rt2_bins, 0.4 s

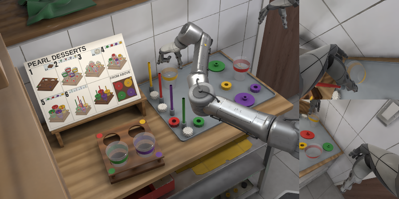R 674 -273 246, 0 0 -100, 94 34 0, 104, tips 9 -10 133, 25 112 135, 6 113 135, -11 113 131. L 847 227 142, 1 1 -100, -82 -58 -1, 69, tips 9 7 133, 16 -109 135, 7 -47 80, -11 -43 71. Base. Camera -221 953 1112, 64 -36 -68, -55 -83 -8

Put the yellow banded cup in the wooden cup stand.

0 128 128 128 128 128 128 0 128 128 128 128 128 128 128 128 128 128 128 128 129 129 97 128 128 128 86 128 128 128 128 128 128 128 128 128 128 128 128 128 128 128
